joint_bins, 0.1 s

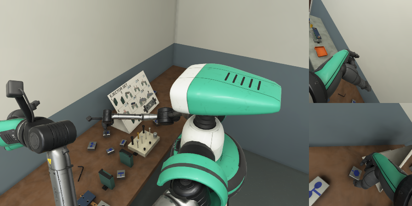R joints 43 22 -36 71 1 -88 85, 611 -277 909, 9 3 -100, 48 -88 2, 35, tips 15 12 124, 15 81 125, 6 43 74, -10 40 66, -22 39 59. L joints 71 60 -14 114 64 -83 115, 494 269 1479, 65 -73 -21, -71 -68 18, 72, tips 15 12 123, 16 -105 124, 6 -43 75, -10 -40 66, -21 -39 60. Torso joints 351. Base. Camera 29 540 1789, 24 -78 -57, -96 -29 0

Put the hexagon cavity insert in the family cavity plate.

127 127 128 124 127 132 129 94 128 128 128 128 128 128 128 128 128 128 128 128 128 128 128 128 128 128 128 128 128 128 190 128 128 128 128 128 128 128 128 128 128 128 128 128 128 128 128 128 128 128
